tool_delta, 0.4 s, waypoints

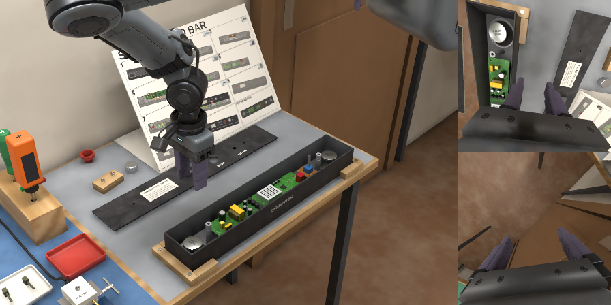R 407 598 1540, 0 100 0, -99 0 -10, 94. L -75 737 939, 0 100 0, -69 0 72, 42. Base. Camera 835, 0 58 81, 100 0 0

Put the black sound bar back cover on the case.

R500500500500500501500 L414600518500500500497 B500500500
